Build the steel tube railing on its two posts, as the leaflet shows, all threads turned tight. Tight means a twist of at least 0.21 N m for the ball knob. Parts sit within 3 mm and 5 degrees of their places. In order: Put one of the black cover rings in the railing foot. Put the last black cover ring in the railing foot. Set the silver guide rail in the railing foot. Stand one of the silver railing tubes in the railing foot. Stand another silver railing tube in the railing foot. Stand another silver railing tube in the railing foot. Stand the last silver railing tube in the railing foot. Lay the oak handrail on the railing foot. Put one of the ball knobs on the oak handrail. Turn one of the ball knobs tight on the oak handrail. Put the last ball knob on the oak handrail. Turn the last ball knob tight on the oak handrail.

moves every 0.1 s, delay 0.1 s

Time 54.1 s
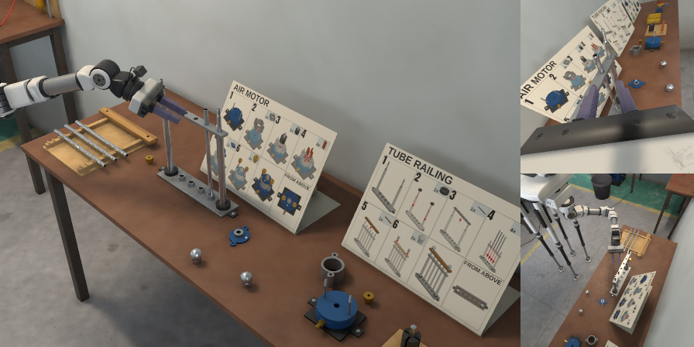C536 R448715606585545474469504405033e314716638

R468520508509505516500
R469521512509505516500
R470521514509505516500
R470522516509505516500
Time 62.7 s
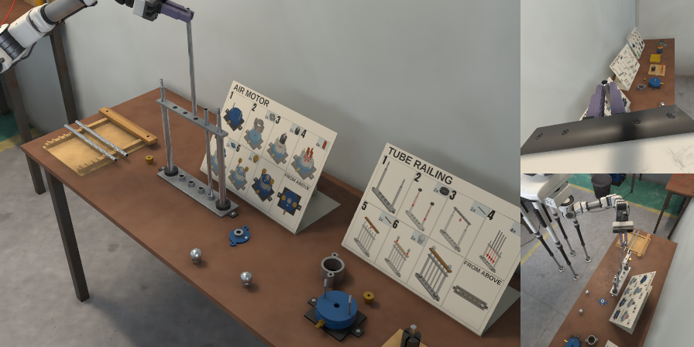C536 R461647613592531475474500404011e330674640

R500503500
R501507500
R501509501
R500508501
R499506500
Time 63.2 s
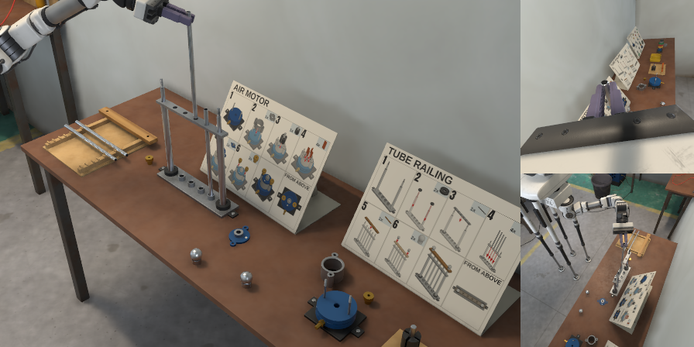C536 R461650613592531475473500404011e329676640

R500504500
R500502500
R500501500
hold
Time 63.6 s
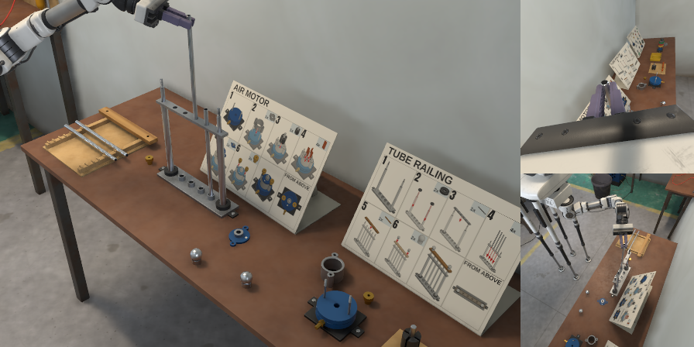C536 R461651613592531475473500404011e329676641

hold
R500508500500499500500
R500519500500498500500
R499534501500497500500
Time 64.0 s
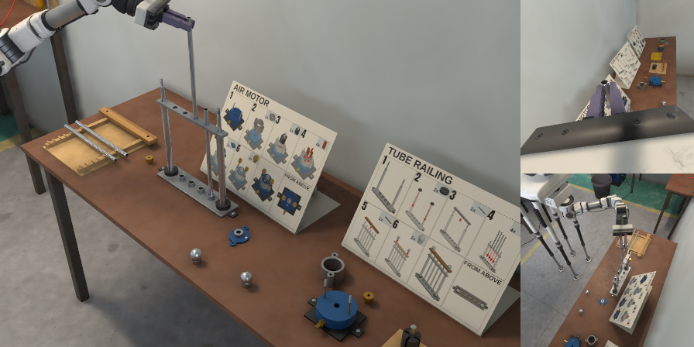C536 R461654613592531476474500403011e329677641

R499546501500496500500
R499554500499495500500
R500556500500495500500
R500556501500495500500e491531500
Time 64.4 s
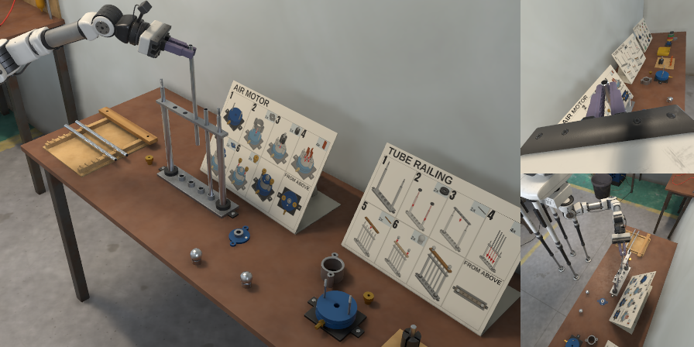C536 R461674613593531481481499402011e323685642

R500556500500495500500e495536498
R500555500500495501500
R500551500500496501500
R500542500500497500500
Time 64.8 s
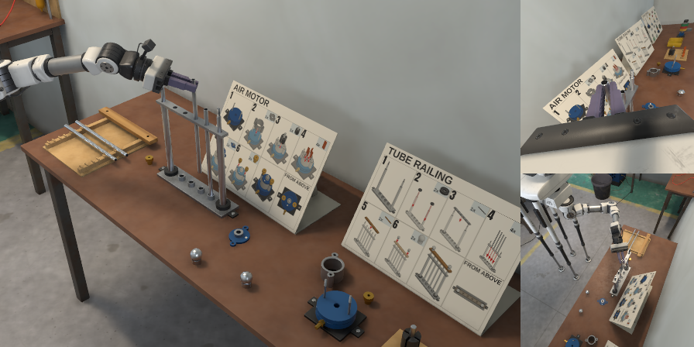C536 R461700612594531489488500401011e320703641

R500532500500498500500
R499523501
R499517501
R500512500
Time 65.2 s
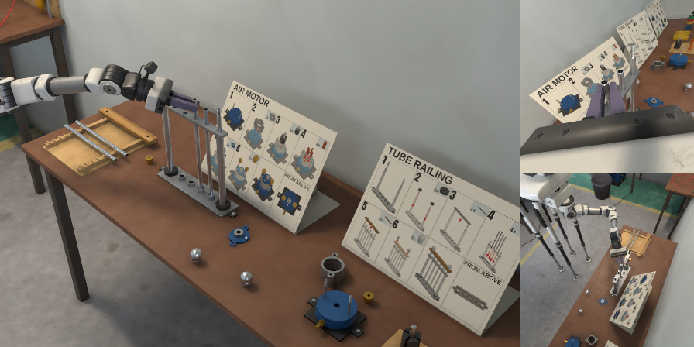C536 R461710612595531490490500401011e319711639

R500508500
hold
hold
hold
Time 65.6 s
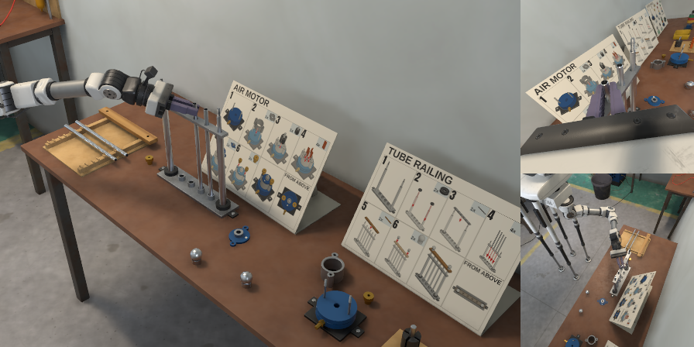C536 R460713612595530490490500401011e318714638

R501503500500499501511
Re500498501
hold
hold
hold
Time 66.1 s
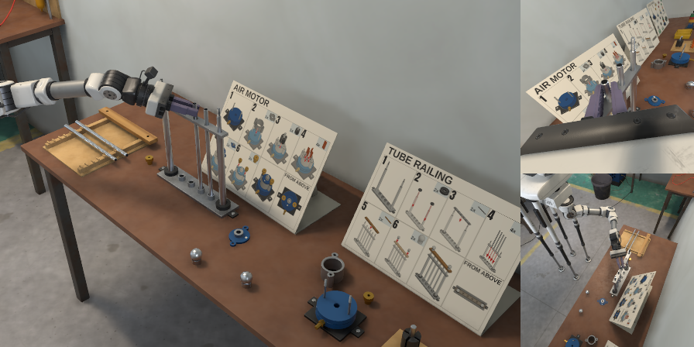C536 R461714612595531491491500400022e318713638

R500499500
hold
hold
hold
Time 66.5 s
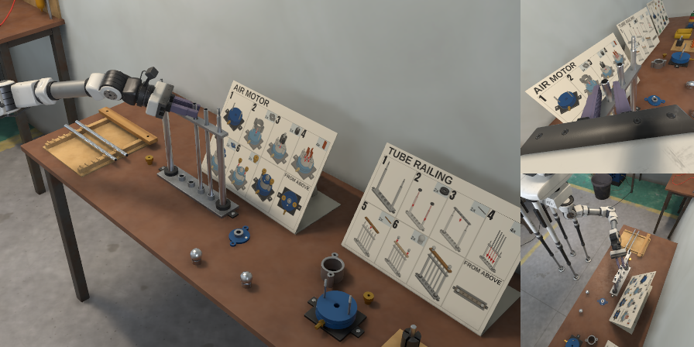C536 R461713612595531491490500400022e318713638

R498499500
R492497501
R484495502500500500511
R475495502501501502500
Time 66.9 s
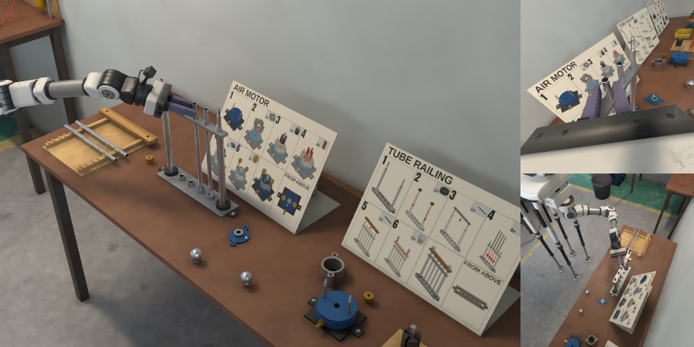C536 R458713613595531491491500400022e317713638

R469496502502502505500
R470501502504504509500
R475508502506506514500
R479512502507506516500e489452506
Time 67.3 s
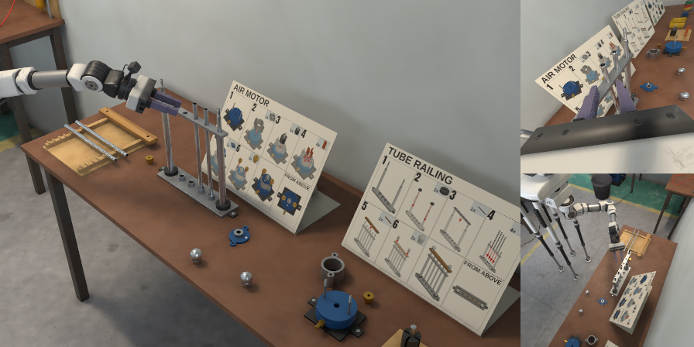C536 R446712614591540489486503401033e306706640

R479512502508506516500e494458503
R478512503508506517500
R478513505508507517500
R478516507507507517500
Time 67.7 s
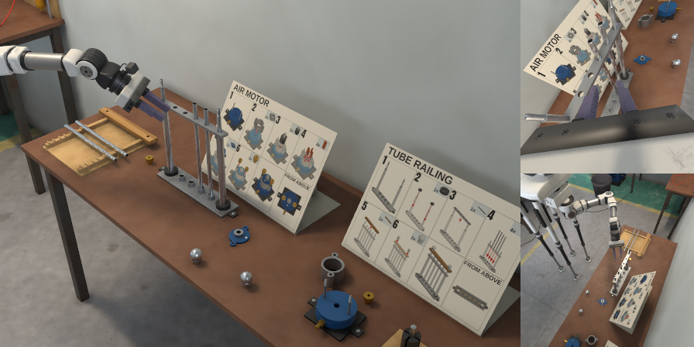C536 R437717615577562487476510403033e303688641

R477517509507506516500
R476518512508506516500
R475519514508506517500
R474520516508506517500
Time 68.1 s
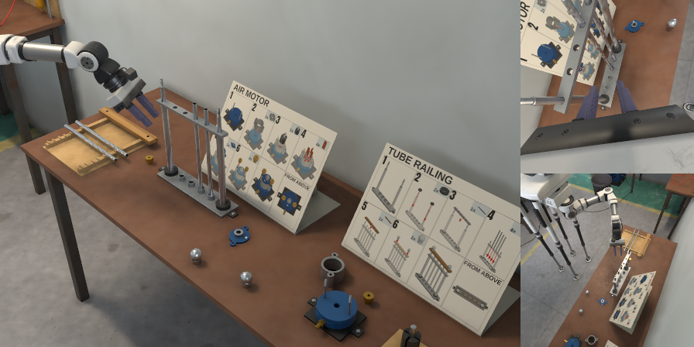C536 R427725620559580489464514408033e302679641

R474522518508506516500
R474523520508506516500
R473524522508506517500
R473524522508506517500
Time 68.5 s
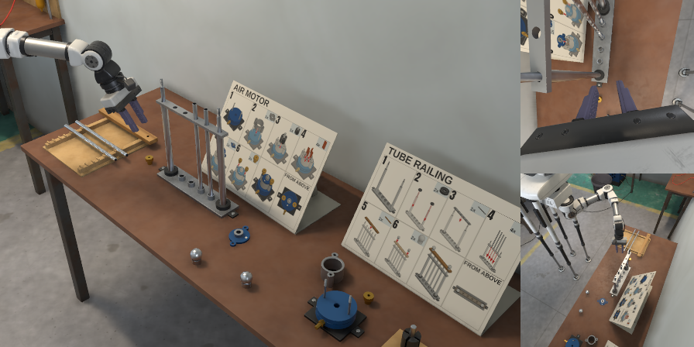C536 R414736629534594496451514414033e303672640

R473524522507506517500
R473523522507506516500
R473523522508506516500
R473522522508506516500
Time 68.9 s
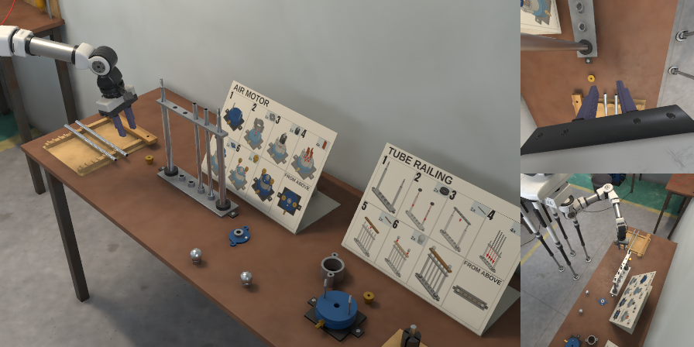C536 R403745638513599503441511420033e306670640

R473522523508505517500
R473522523508505517500
R474522522508506516500
R477524520507505513500
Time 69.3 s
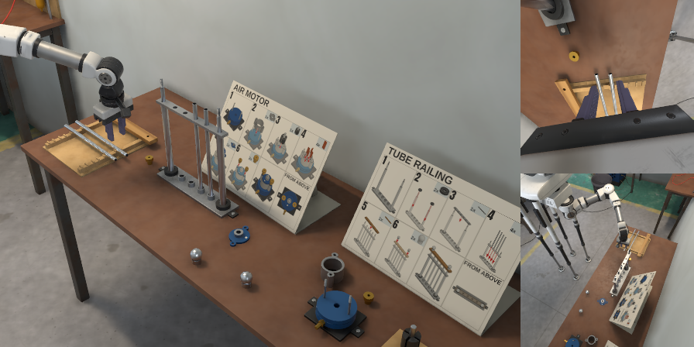C536 R392754647489598515433504426033e311667640

R482528516505504511500
R487531511503502507500
R493532506502501503500
R497525503
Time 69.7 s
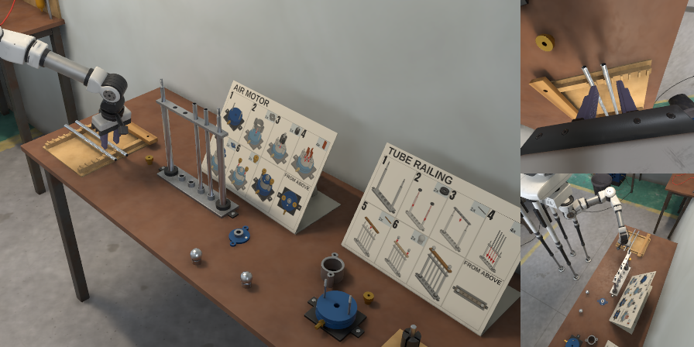C536 R384767654477595522429499430033e315670641

R499515501
R500507500
R500503500
R500501501
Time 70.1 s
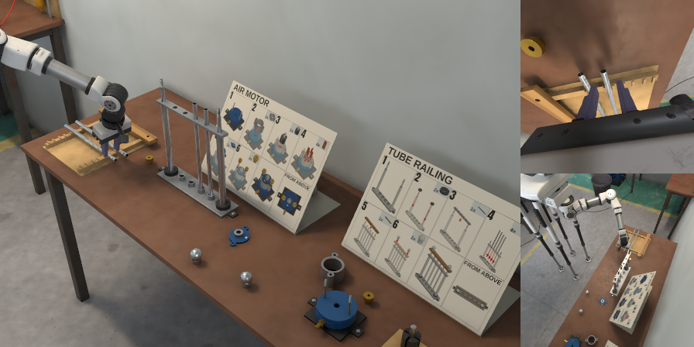C536 R384773654477595523429500430033e317674641

hold
R500500500
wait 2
R500503500
R500507500
R500512500
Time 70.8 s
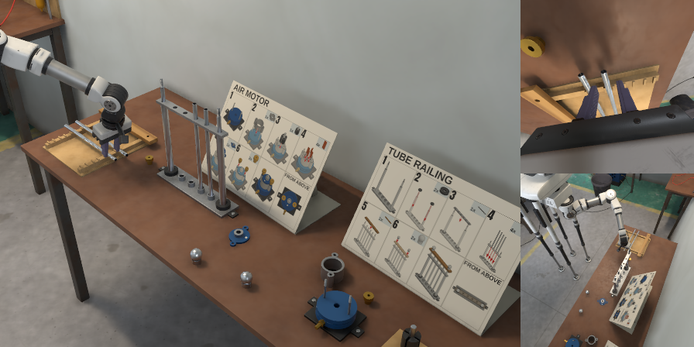C536 R384773654477595523429500430033e317675641

R500515500
R500513500
R500508500
R500503501
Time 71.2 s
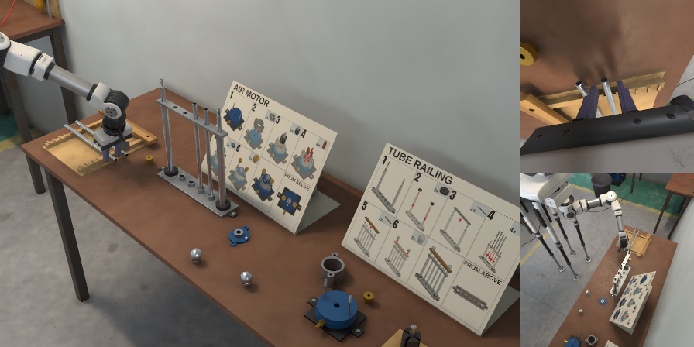C536 R384779654477595523429500430033e318679642

hold
R500500500
R500500500500500500467
hold
R500500500
hold
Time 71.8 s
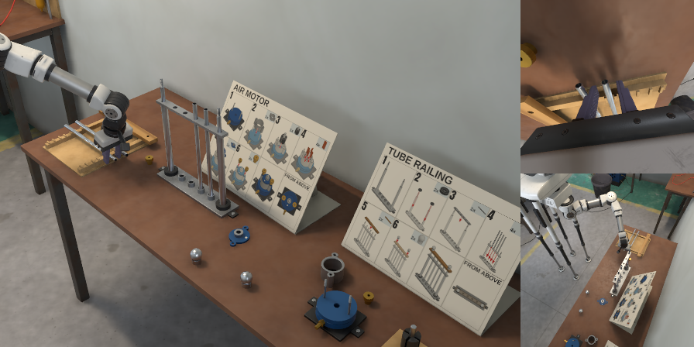C536 R384780654477595523428500430033e318679642

hold
hold
hold
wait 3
R500492500
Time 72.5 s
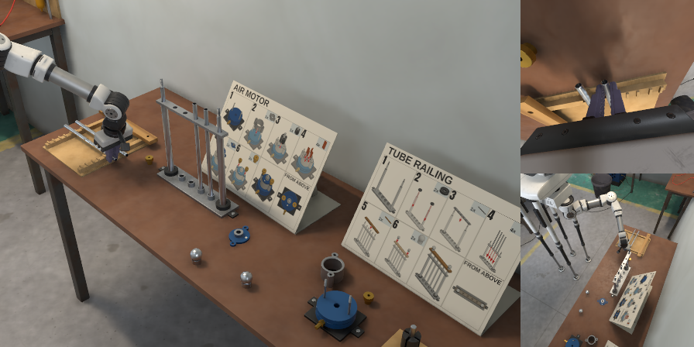C536 R384780654477595523429500430011e318679642

R500482499
R502469498499499498500
R506460495498499496500
R513454490496497491500
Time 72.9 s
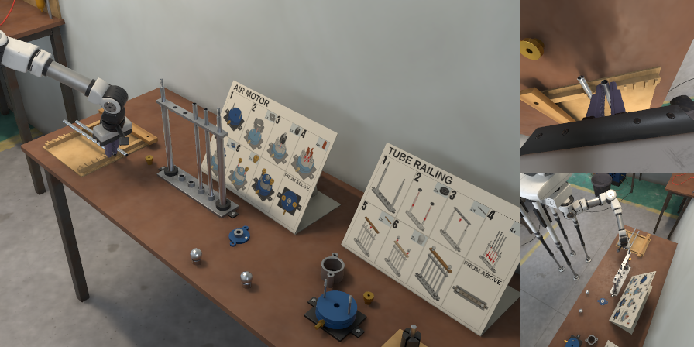C536 R385770654479595522429501429011e314672641

R518453485494495487500
R521453483493494485500
R522452483493494485500
R523452482492494485500
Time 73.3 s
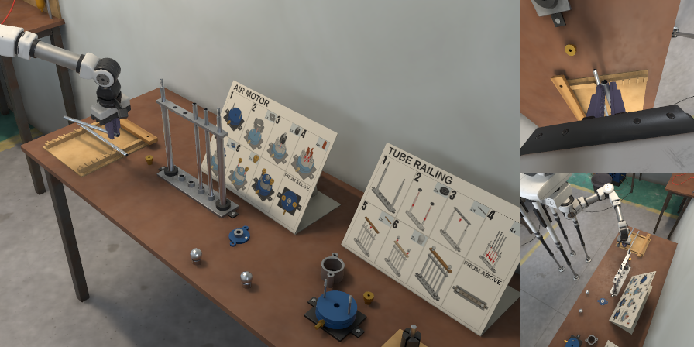C536 R393750647497599512435507424011e306665639

R523451483492494484500e483497497
R523451483493495484500
R523452483493494484500
R524452484492494484500
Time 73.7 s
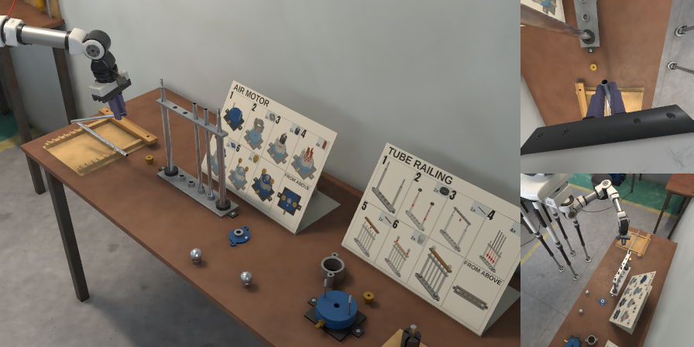C536 R401731641517598502444512418011e301664638

R524451485492494484500
R525451486493494484500
R525451486493494484500
R526451486493494484500
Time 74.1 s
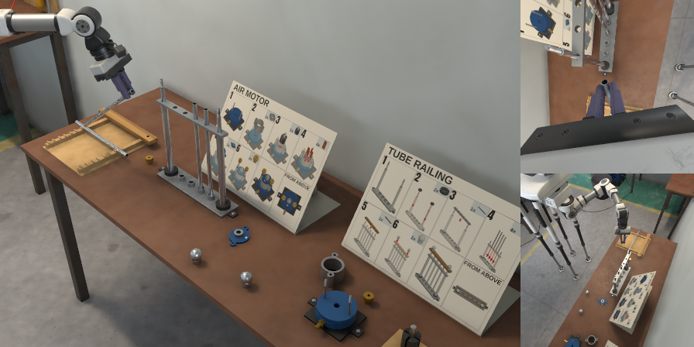C536 R412710634540591494455514412011e297663637

R526450487492494484500
R527450488492494484500
R528451488493494484500
R529451489493494484500
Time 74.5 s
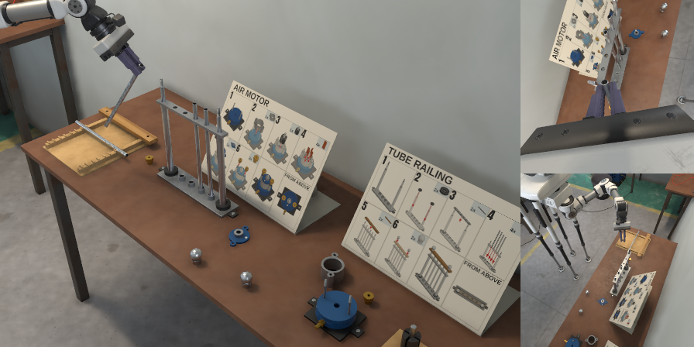C536 R423689629561578489467513406011e298662637

R528450490493494484500
R528450490493494484500
R528450490493494484500
R528450490492494484500
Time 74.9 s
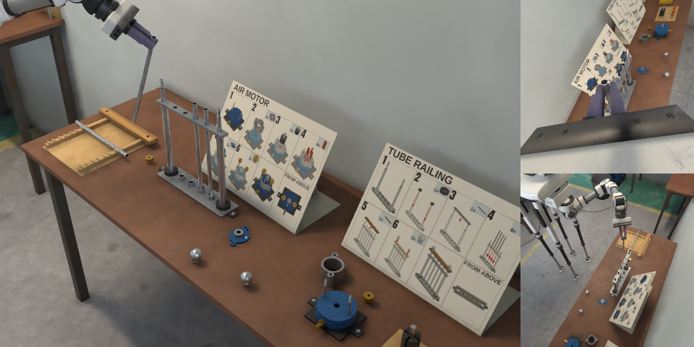C536 R437665624581558488480508402011e305659637

R527451491493494484500
R526458493493495485500
R523468496494495487500
R516487500497497492500
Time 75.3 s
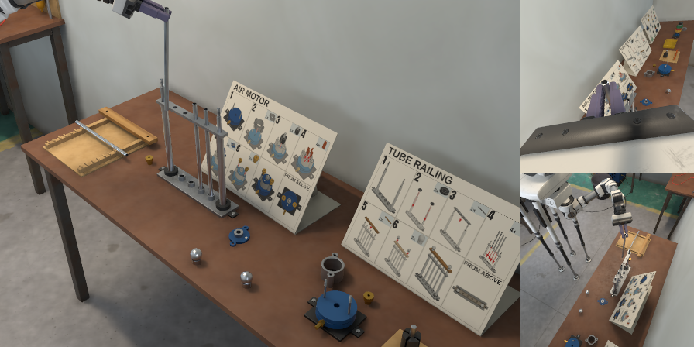C536 R448647620591539490488502401011e309655636

R508504503
R504509504
R502507502
R501503501
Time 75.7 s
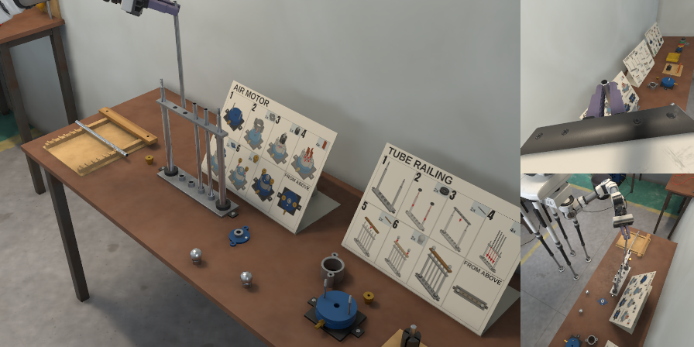C536 R452645621594532491491500400011e312655637

R500502501
hold
R500501500
hold
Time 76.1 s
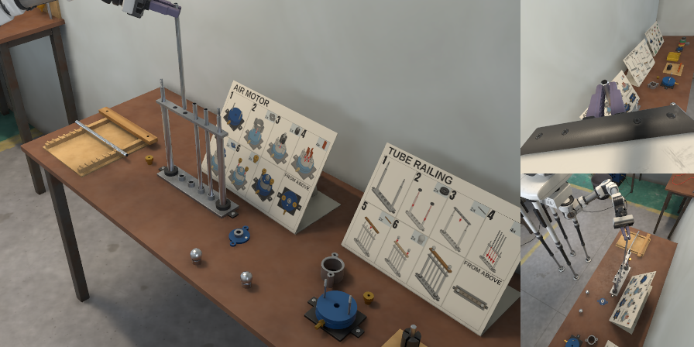C536 R453646622594532491491500400011e312656637

hold
hold
R500503500
R500507500
R500509500
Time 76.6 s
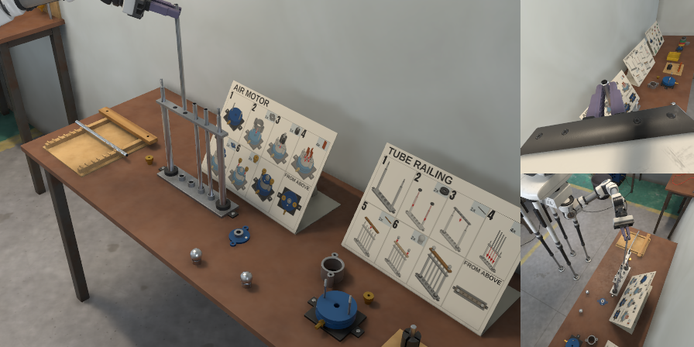C536 R453647621594532491491500400011e312656637

R500509500
R500507500
R500504501
hold
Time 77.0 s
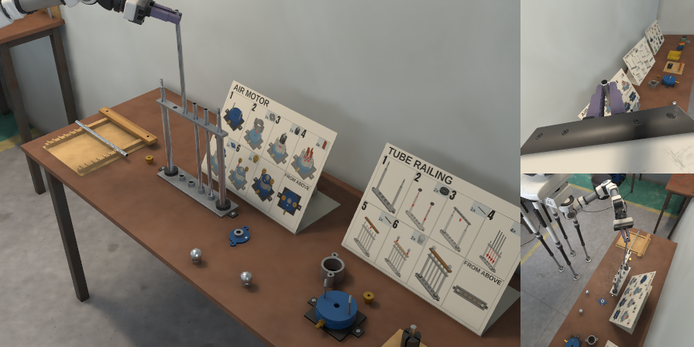C536 R453651621594532491490500400011e311657637

R500501500
hold
hold
R500508500499499500500
